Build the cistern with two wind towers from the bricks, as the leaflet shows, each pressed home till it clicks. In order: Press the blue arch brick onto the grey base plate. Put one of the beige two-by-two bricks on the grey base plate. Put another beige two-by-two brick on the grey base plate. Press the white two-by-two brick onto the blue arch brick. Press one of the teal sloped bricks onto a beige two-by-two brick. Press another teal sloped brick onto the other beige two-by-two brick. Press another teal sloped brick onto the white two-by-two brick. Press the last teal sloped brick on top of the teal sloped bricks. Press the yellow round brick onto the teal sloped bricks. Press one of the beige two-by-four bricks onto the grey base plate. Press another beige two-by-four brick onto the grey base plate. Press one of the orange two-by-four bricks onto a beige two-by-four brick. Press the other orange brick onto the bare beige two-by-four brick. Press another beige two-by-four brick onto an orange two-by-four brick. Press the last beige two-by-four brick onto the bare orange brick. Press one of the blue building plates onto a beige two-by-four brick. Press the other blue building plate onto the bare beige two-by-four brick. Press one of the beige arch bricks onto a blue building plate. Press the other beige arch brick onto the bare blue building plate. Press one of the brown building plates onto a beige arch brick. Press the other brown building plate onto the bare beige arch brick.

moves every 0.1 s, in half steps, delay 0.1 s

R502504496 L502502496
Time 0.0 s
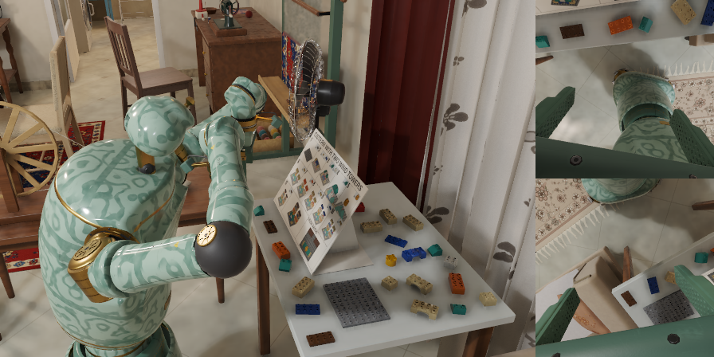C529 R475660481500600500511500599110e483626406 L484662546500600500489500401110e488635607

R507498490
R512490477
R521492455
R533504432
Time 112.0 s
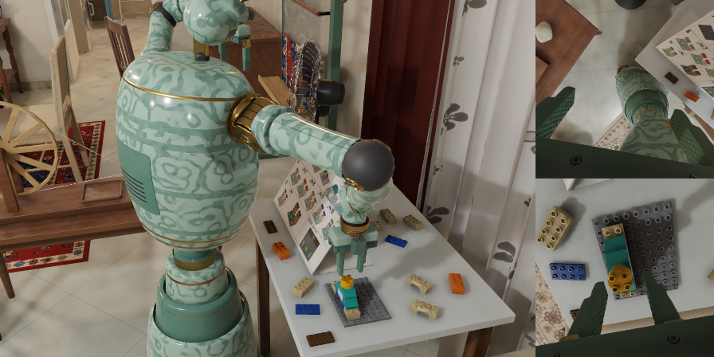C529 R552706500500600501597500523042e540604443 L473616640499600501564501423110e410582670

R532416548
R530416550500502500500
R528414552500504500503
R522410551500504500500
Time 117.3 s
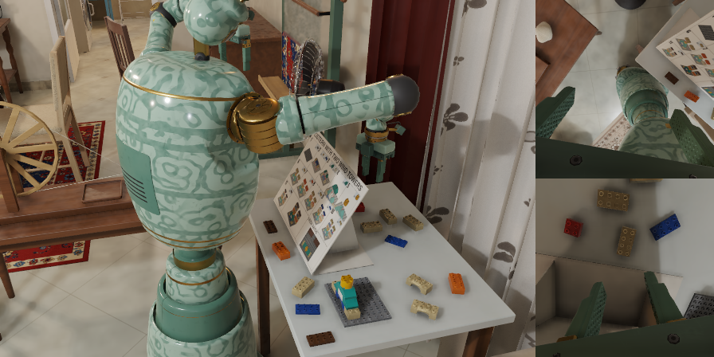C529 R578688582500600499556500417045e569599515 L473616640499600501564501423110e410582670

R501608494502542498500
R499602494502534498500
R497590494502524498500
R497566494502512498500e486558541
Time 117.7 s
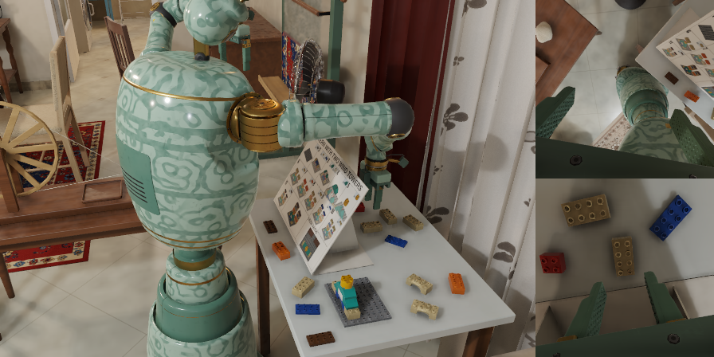C529 R580711582500600499527500404045e570614520 L473616640499600501564501423110e410582670

R495542495500504498500
R495518497
hold
hold
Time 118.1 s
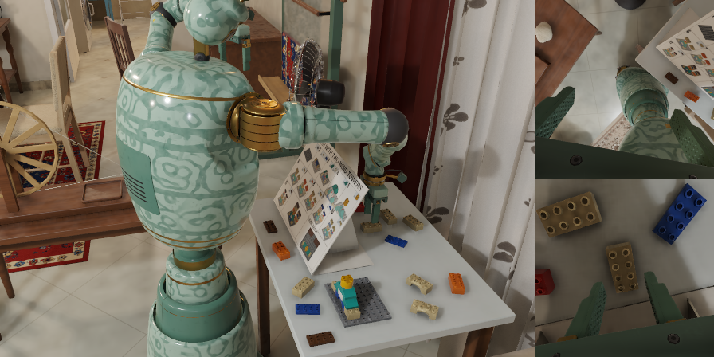C529 R580722582500600499521499402045e568620523 L473616640499600501564501423110e410582670

hold
hold
hold
R497498496
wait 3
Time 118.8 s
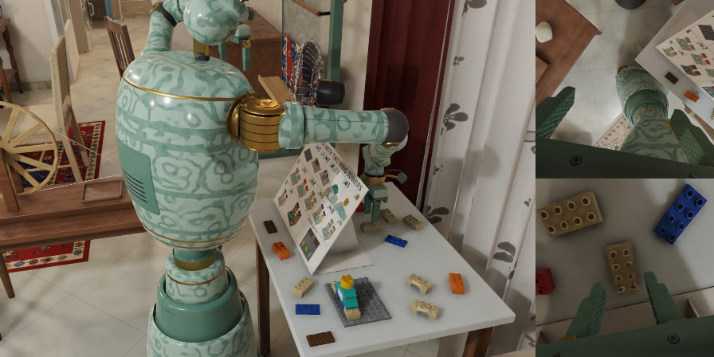C529 R580721582500600500521500402045e569620523 L473616640499600501564501423110e410582670

R499508496500504500500
R502518498500506500500
R500528498
R497534496500502498500
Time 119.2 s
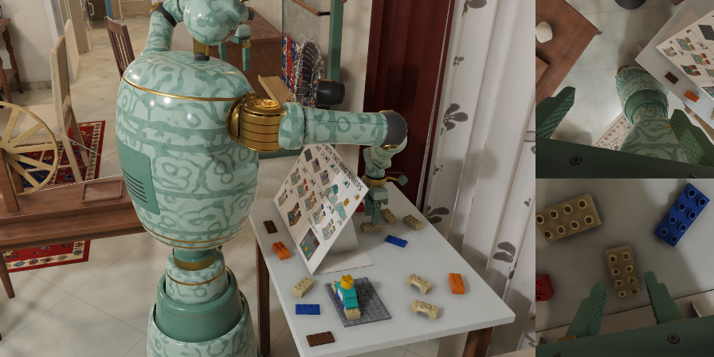C529 R581724582500600500519500402045e568621524 L473616640499600501564501423110e410582670

R497532496
R495524497
R495512497
R497504494500500500460
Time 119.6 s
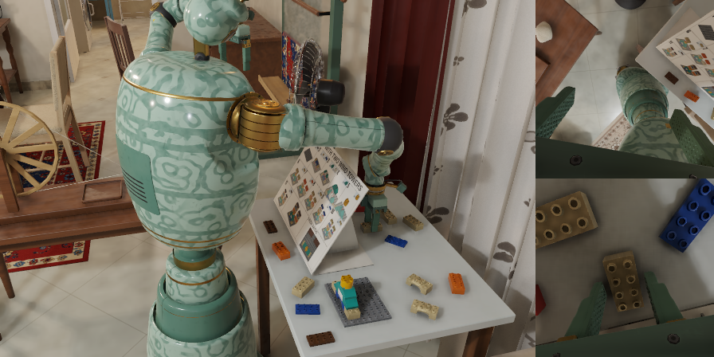C529 R581730582500600499518499402045e567626526 L473616640499600501564501423110e410582670

R497498494500500500460
R497498494500500498469
hold
R495496497
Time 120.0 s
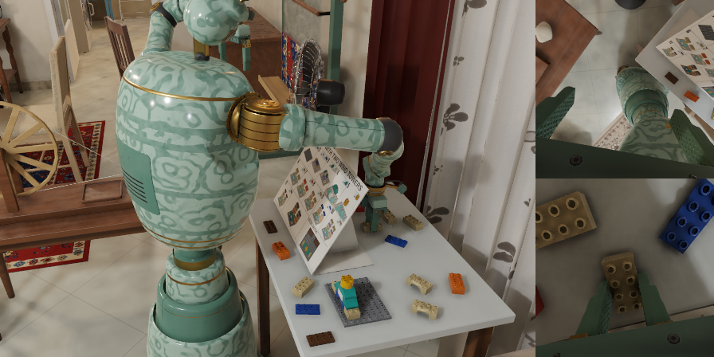C529 R581731582500600499518499402031e567627526 L473616640499600501564501423110e410582670

R495484495
R498470486500496500500
R504460461500486500500
R510458434500474500500e512488450
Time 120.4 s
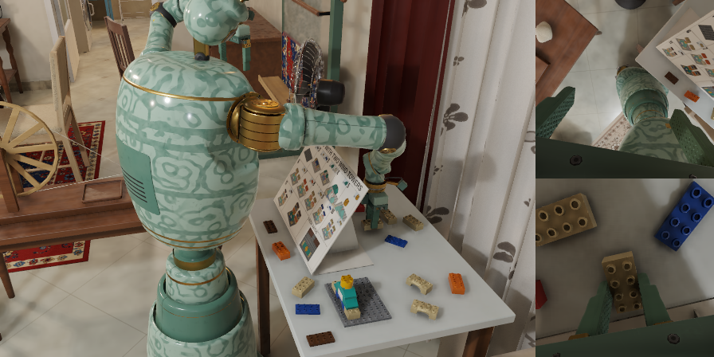C529 R582726580501600500521500402031e568624524 L473616640499600501564501423110e410582670

R513466411500464502500e512494433
R515478399498458502500e507500426
R514488395498454500500e501506429
R514496393498452500500e496506434
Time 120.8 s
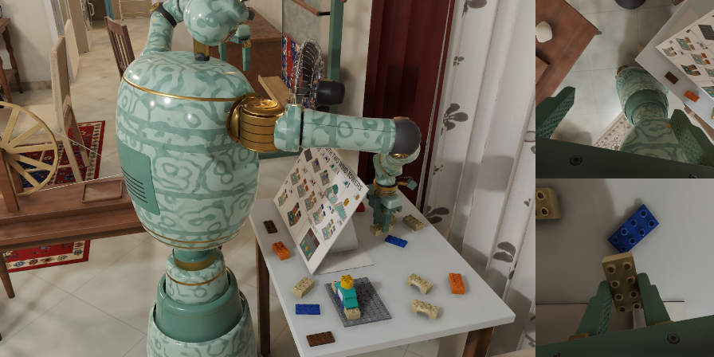C529 R585719562500600501547501412031e571619505 L473616640499600501564501423110e410582670

R512498393498448500500e490510433
R506500392498446500500e486510433
R494500394498442500500e482510434
R484494397498440502500e478506435
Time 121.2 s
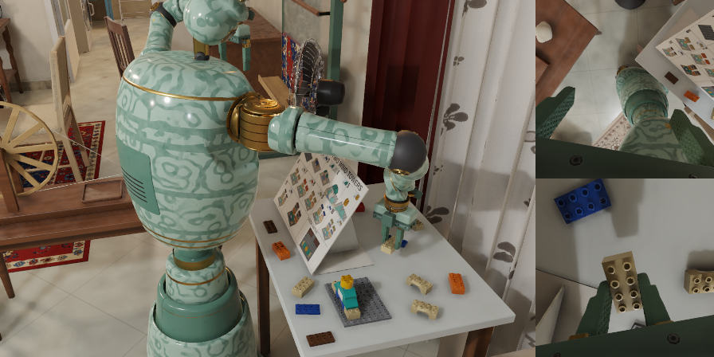C529 R588719539501600501578500437031e568618484 L473616640500600501564501423110e410582670

R472490399498444502500e472504434
R462490401500448502500
R460496401500454500500
R462502401500460500500
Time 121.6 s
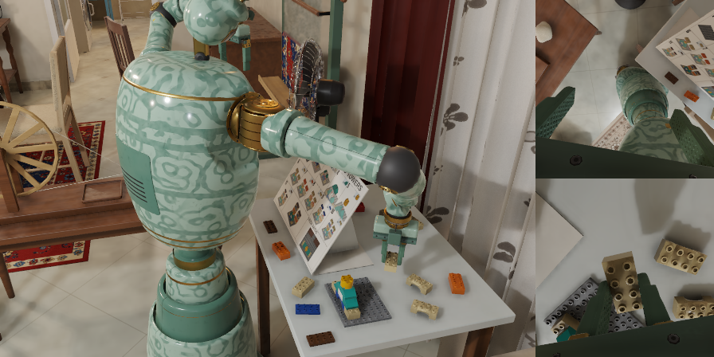C529 R582717518500600501597500474031e559617463 L473616640499600501564501423110e410582670

R462506401498458502500
R461510403498454502500
R463520415500456502500
R469532432500462500500
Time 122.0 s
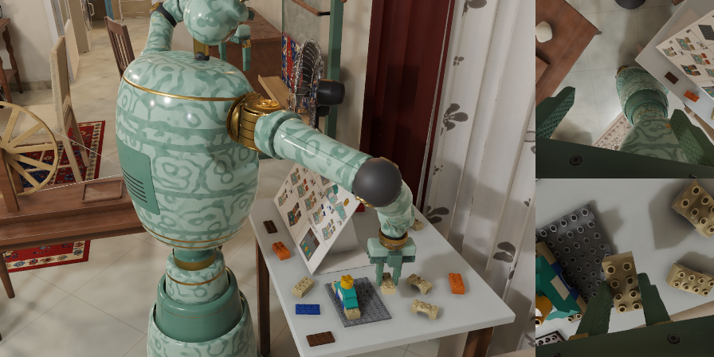C529 R575718497500600501600500506031e546616447 L473616640499600501564501423110e410582670

R482536460498476500500
R491532483
R495520495500498500500
hold
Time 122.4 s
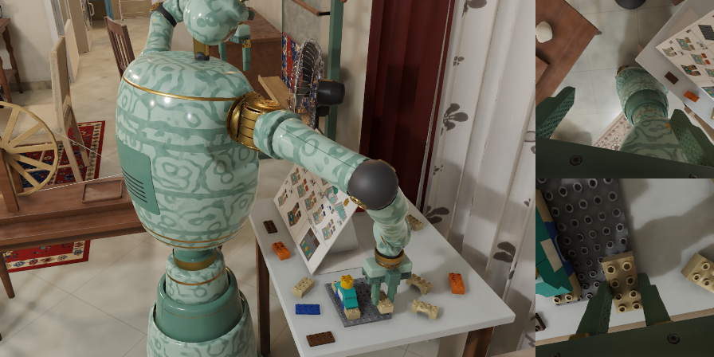C529 R572725490500600500598500521031e544616445 L473616640499600501564501423110e410582670

hold
hold
R498508500
R498516502
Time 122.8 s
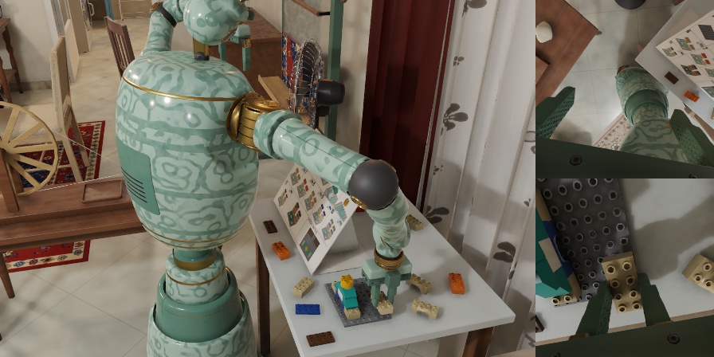C529 R572726490500600501598500521031e544616445 L473616640499600501564501423110e410582670

R498516500
R498512500
R498506498
R499504496
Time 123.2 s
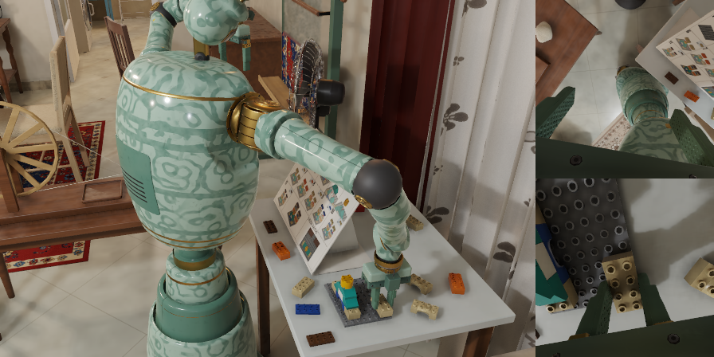C529 R572728490500600501598500521031e546617448 L473616640499600501564501423110e410582670

R498502498
hold
R496502501
R494502499
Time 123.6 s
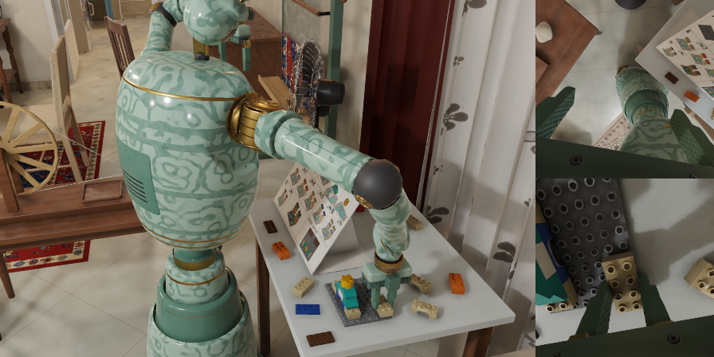C529 R572728490500600501598500521031e546617448 L473616640499600501564501423110e410582670

R493502497
R495504495
R497510496
R497516496
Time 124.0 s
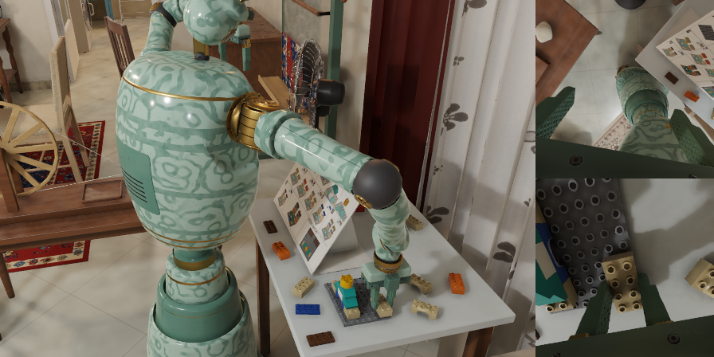C529 R572729490500600501598500521031e546617448 L473616640499600501564501423110e410582670

R497520496e525520531
R497526496
hold
hold
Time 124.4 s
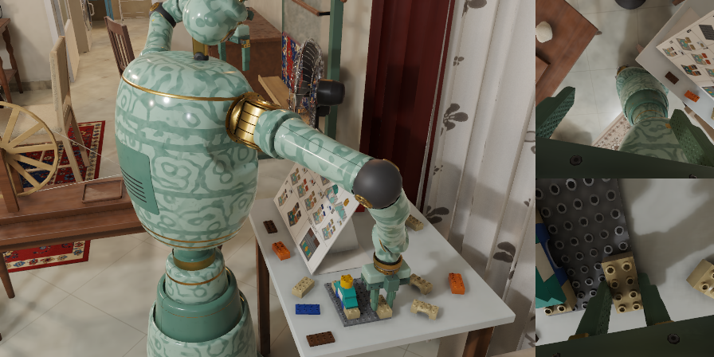C529 R572730490500600501598499521031e547617448 L473616640500600501564501423110e410582670

R497510496
R497500496500498502512
hold
R498500498500500500500
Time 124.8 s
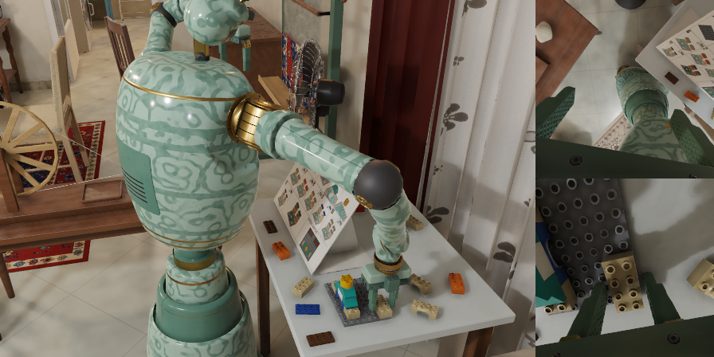C529 R572729490500600501598500521043e546617448 L473616640499600501564501423110e410582670

hold
R498498500
R498484500
R502468502
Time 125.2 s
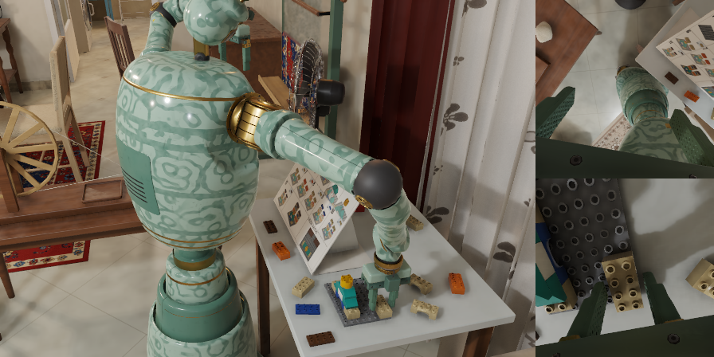C529 R572729490500600500598500521043e546617448 L473616640499600501564501423110e410582670

R523458515
R547458531500500500504
R568474544
R572492550
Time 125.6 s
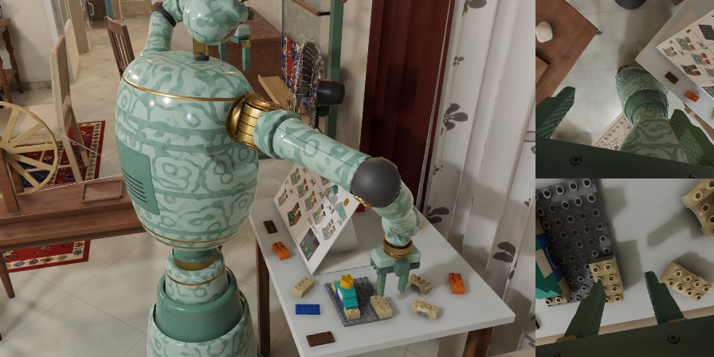C529 R579720495500600501598500521047e545615447 L473616640499600501564501423110e410582670

R559500540
R538500526
R516500512
hold
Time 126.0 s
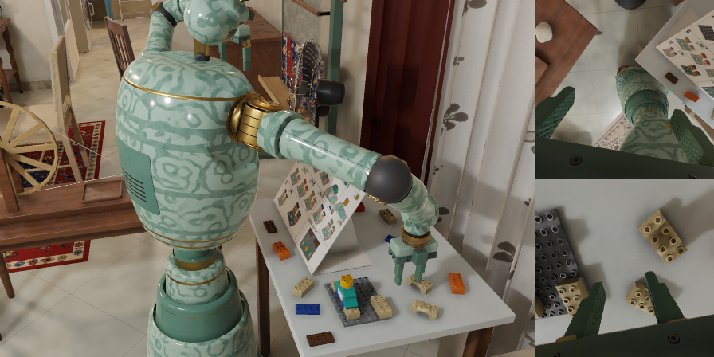C529 R591719503499600501598501521047e553618455 L473616640499600501564501423110e410582670

hold
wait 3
R495504497
hold
hold
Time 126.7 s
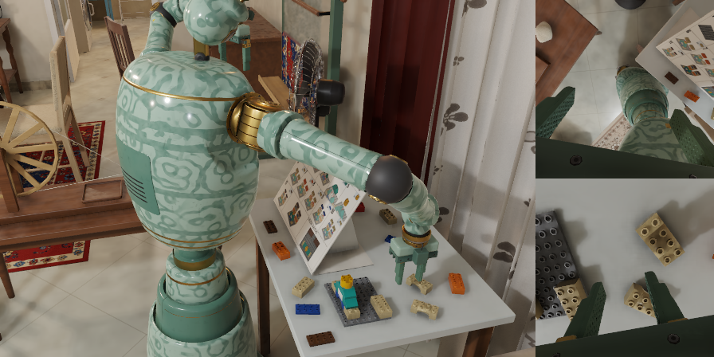C529 R591719503500600501598500521047e553619455 L473616640499600501564501423110e410582670

hold
B501501505
B505502519
R496500499 B510504536
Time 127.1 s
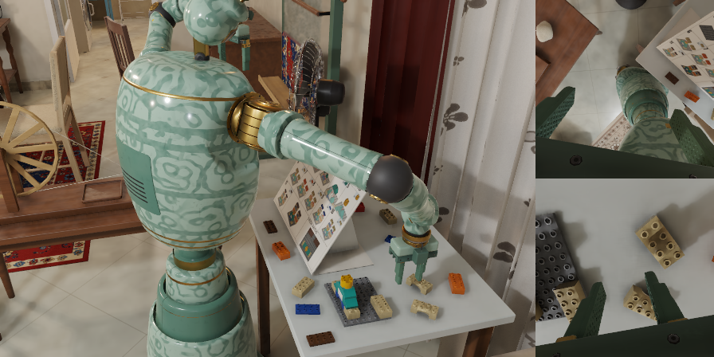C529 R592719505500600501597500523047e553619456 L472616640499600501565501424110e409582670

B512505546
B511505545
B508504534
B504502517
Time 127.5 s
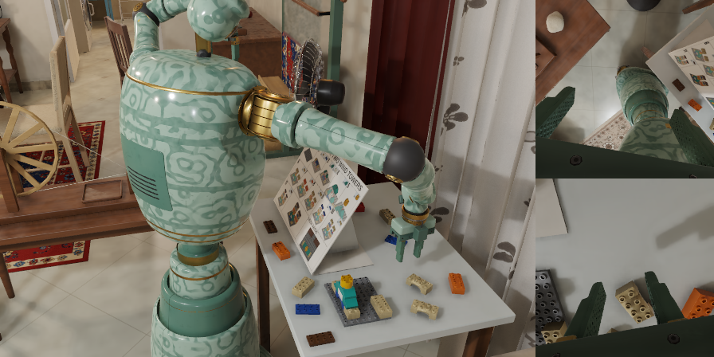C529 R597719530500600500594500535047e565619475 L461616649499600501574501433110e396582670

hold
hold
hold
hold
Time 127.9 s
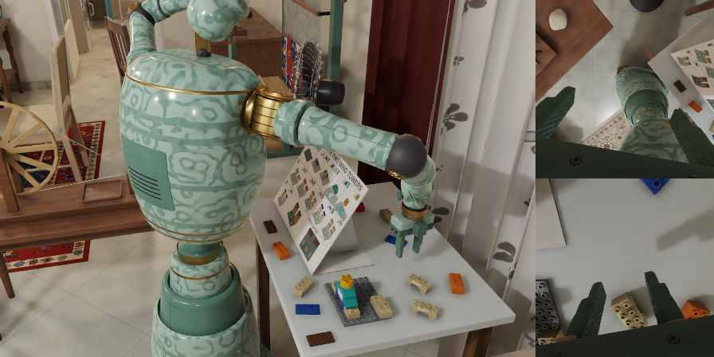C529 R597719533500600501593500536047e567619479 L460616649499600501576501435110e392582669

hold
hold
R500492508 L496504498
R504482524500498500500 L496504498
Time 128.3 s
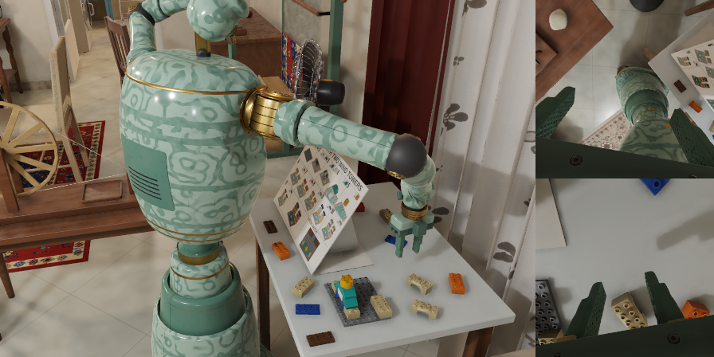C529 R597719533499600501593500536047e567619479 L460616649499600501576501434110e392582669

R514486550500496500500 L498502496500500500500
R522498572500494500500
R528504586500494500500
R530504592500492498500
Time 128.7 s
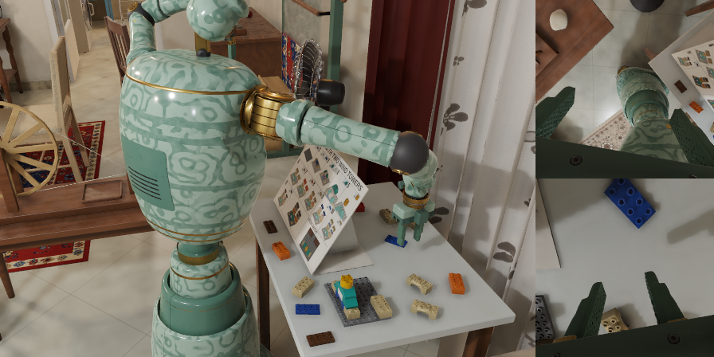C529 R601717546499600501592500540047e571620486 L460616649499600501576501435110e392582669

R530502594500492498500
R528502594500492498500
R528504594500492498500
R528504592498494498500
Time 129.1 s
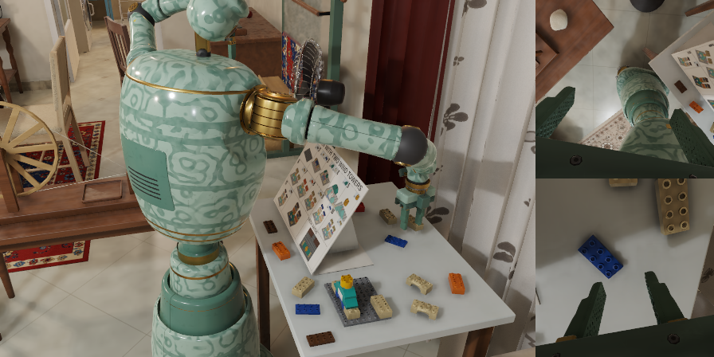C529 R608718567499600501589500545047e576624505 L460616649499600501576502435110e392582669

R526504586500494498500
R522506578500492498500
R512512552
R504516526 L498500496
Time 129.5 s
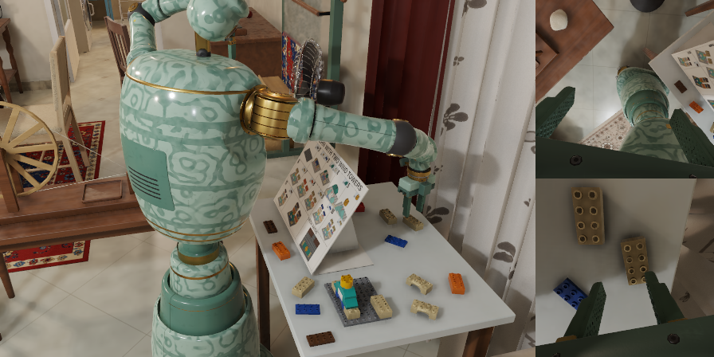C529 R614719586499600500587501549047e576629527 L460616649499600501576502435110e392582669

R498512506
hold
hold
hold
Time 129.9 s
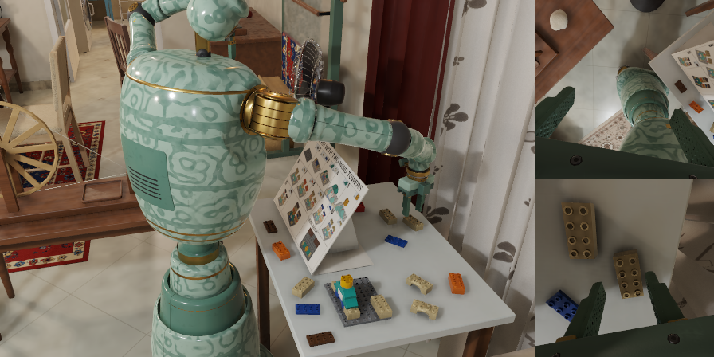C529 R615721588500600500587500549047e575632533 L460616649499600501576501435110e392582669

R494498492500498500500
R496500492500500500500
R500504490500506500500
R502512488500508500500
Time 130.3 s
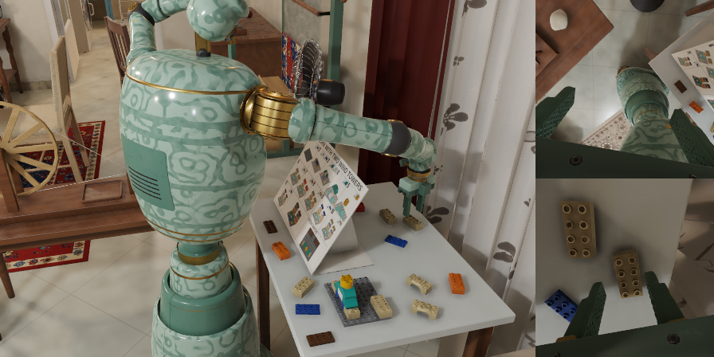C529 R616722588499600500587501549047e575632533 L460616649499600501576501435110e392582669

R500524488
R494530490498502498500
R490528490498502498500
R488520492
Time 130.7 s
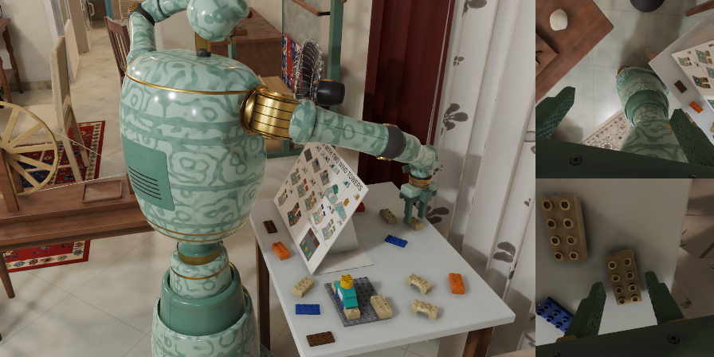C529 R617728587499600499589501546047e573636537 L460616649499600501576501435110e392582669

R486510492
R488498490500500500460
R488494490500500500460
R486494492500500498465
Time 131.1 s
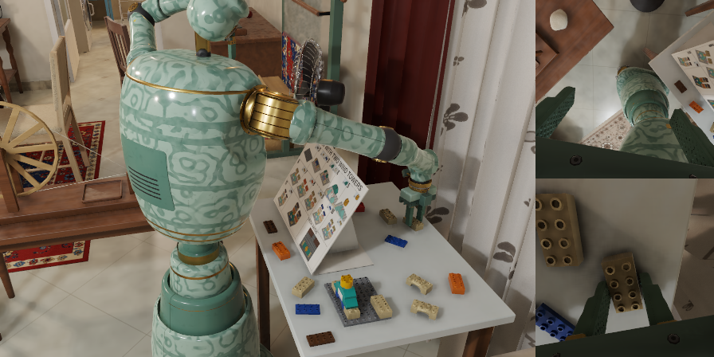C529 R617731587499600500589501545031e571639539 L460616649499600501576501435110e392582669

hold
R488492492
R486480490500502500500
R484466486500510500500
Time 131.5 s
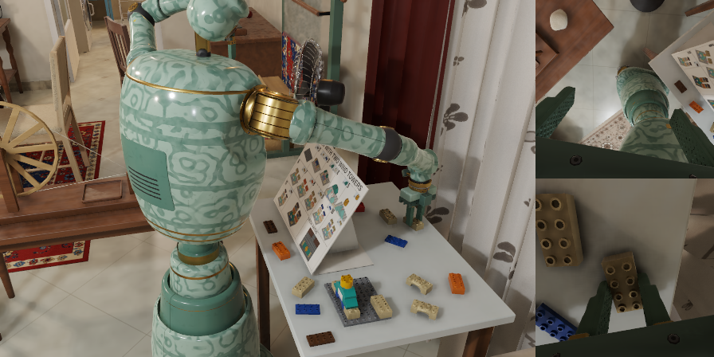C529 R617730587499600500589501545031e571639539 L460616649499600501576501435110e392582669

R478460464500530498500
R466464446500548500500
R464474432502564500500
R466484426500574500500
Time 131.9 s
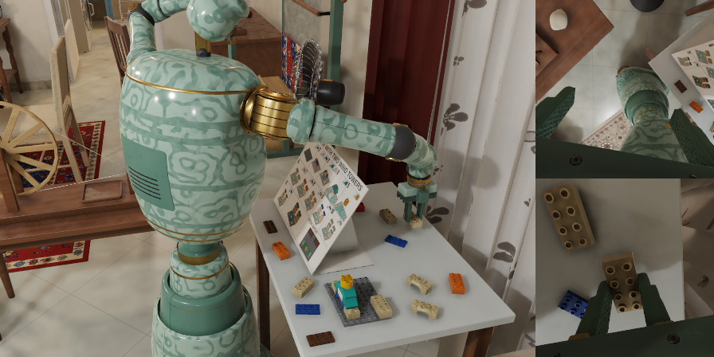C529 R613723579500600500598500519031e576631526 L460616649499600501576501435110e392582669

R470492428500576500500
R472496432500576500500e498496470
R472496434500576500500
R472494436500578500500
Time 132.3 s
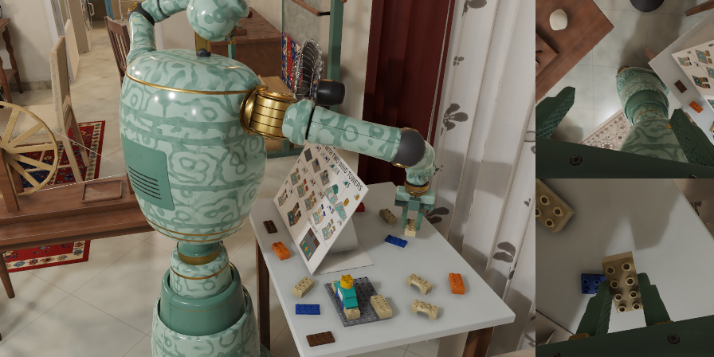C529 R608721565500600500593500463031e576627508 L460616649499600501576501435110e392582669

R472496438500576500500
R472498440500576500500
R468498442500576500500
R462500442500576500500
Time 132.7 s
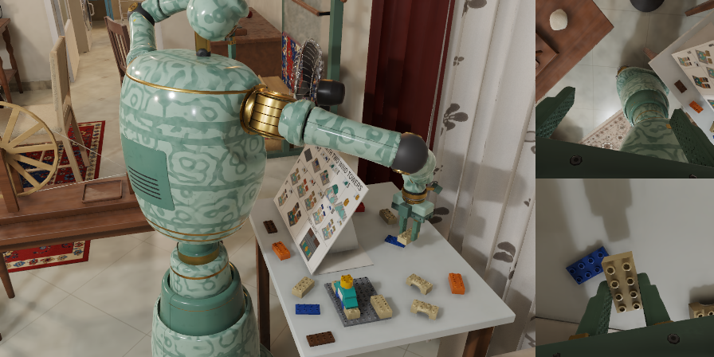C529 R602720552500600501557500418031e574624495 L460616649499600501576501435110e392582669

R456498442498578500500
R454496444500578500500
R454492440500576500500
R454492436500576500500
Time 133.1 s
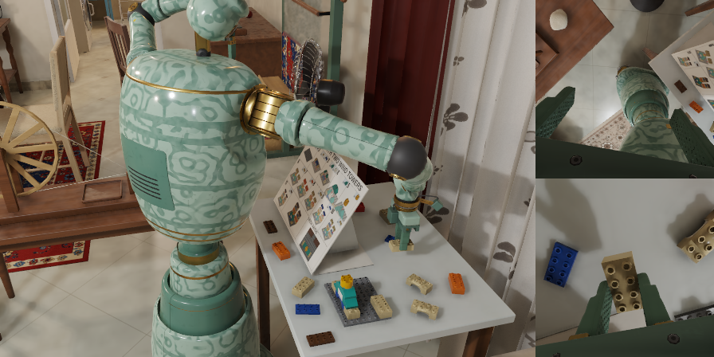C529 R594719540501600500502500400031e569621483 L460616649499600501576501435110e392582669

R454492430500576500500
R452492428500576500500
R450494432500576500500
R448498440500576500500
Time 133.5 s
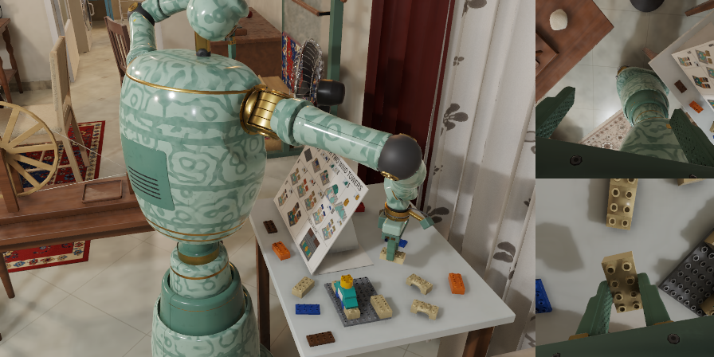C529 R584716525501600500447501415031e562615471 L460616649499600501576501435110e392582669

R442506450500578500500
R440514462500574500500
R442526474498568500500
R448538482498558500500
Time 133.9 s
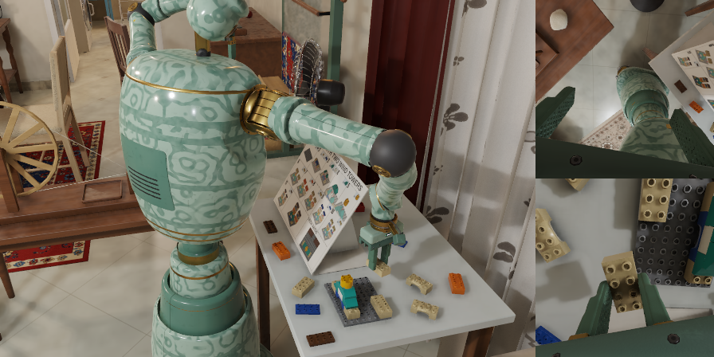C529 R572718516500600500410500457031e557610465 L459616649499600501576501435110e392582669

R466542488500536500500
R484536494500516500500
R494522496
hold
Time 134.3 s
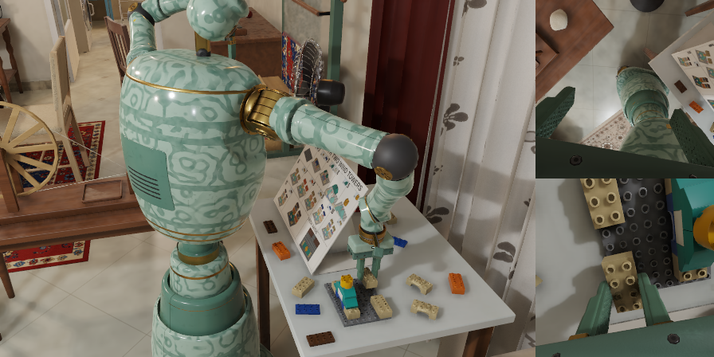C529 R566726514500600499402499479031e559613467 L460616649499600501576501435110e392582669

hold
R498502498
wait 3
R498504500
hold
hold
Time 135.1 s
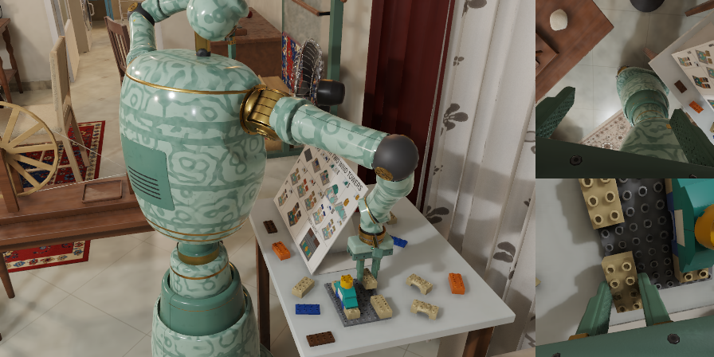C529 R566726514500600499402500479031e559613467 L460616649499600501576501435110e392582669

hold
R498508498
R500514498
R498514498
R498512498
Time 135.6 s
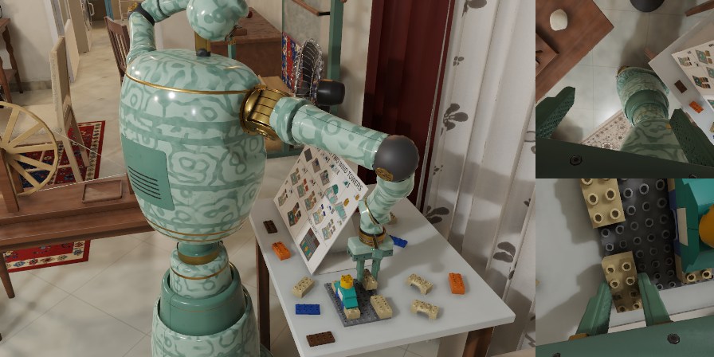C529 R567727515500600499402500479031e560614468 L460616649499600501576501435110e392582669

hold
R498504496
R498504498
R498504500
R496504500
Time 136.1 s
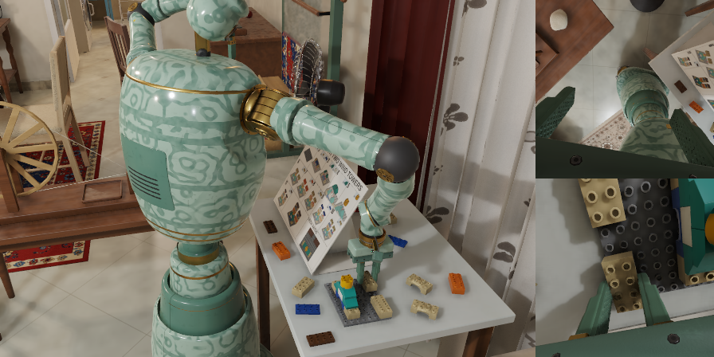C529 R567728515500600499402500479031e560615469 L459616649499600501576501435110e392582669

R494504498
R494504496
R496504494
R498510494
